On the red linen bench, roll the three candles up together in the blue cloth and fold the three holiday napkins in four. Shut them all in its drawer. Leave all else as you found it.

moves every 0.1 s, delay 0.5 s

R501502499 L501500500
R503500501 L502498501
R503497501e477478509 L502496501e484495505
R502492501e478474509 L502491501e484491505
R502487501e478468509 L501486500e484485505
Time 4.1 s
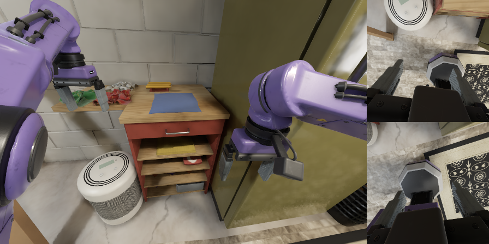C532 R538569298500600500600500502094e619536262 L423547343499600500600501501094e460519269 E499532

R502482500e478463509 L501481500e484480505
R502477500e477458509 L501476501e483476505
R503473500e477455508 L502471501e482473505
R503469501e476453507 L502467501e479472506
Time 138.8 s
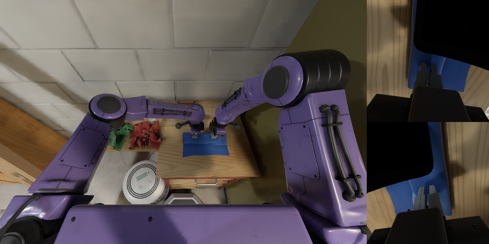C554 R543661342494600500500500600008e551533299 L515661342505600500500500400008e443570311 E500554

R500505501 L500505501
hold
hold
hold
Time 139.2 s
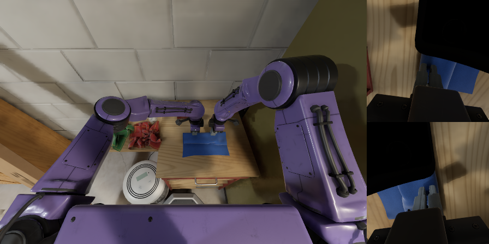C554 R543662346494600499500501600008e550536301 L515662346505600500500500400008e445572310 E500554

hold
hold
hold
R500501500 L500501500
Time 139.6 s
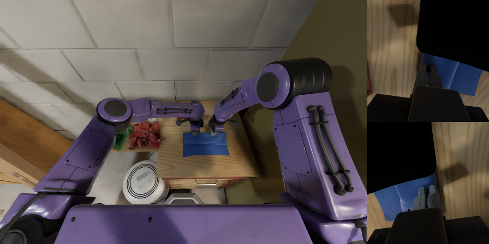C554 R543664347494600500500500600008e551538302 L515664347505600500500500400008e446574310 E500554

L500502500
L500503499
R500501497 L500503497
R500501493 L500503493
R500501490 L500502490
R500502489 L500502488
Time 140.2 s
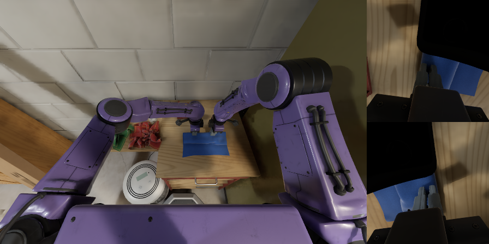C554 R543664347494600500500500600008e551538302 L515664347505600500500500400008e446574310 E500554

R500502489 L500502488
R500502489500499500500 L500502488
R500502488 L500502489
R500502489 L500503489
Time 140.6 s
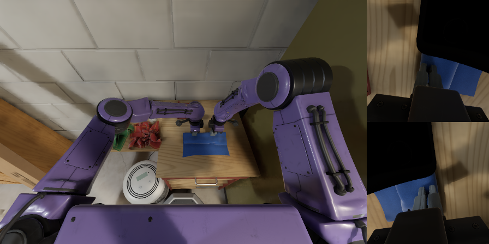C554 R543664346494600500500500600008e551537301 L515664346505600500500500400008e445573310 E500554

R500502488 L499503488
R500502488 L499502488
R500502488 L499502488
R500502489 L499502489
